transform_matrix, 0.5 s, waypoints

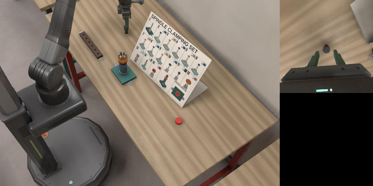R 612 195 939, 0 0 -100, -43 -90 0, 48. Base. Camera -72 -977 2249, 30 46 -83, 83 -55 0
matrix: 0.904 -0.428 0.002 0.612 -0.428 -0.904 0.000 0.195 0.002 -0.001 -1.000 0.939; gripper: 0.048
base: 0.000 0.000 0.000

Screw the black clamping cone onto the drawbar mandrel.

matrix: 0.854 -0.521 0.002 0.610 -0.521 -0.854 0.004 0.196 0.000 -0.005 -1.000 0.902
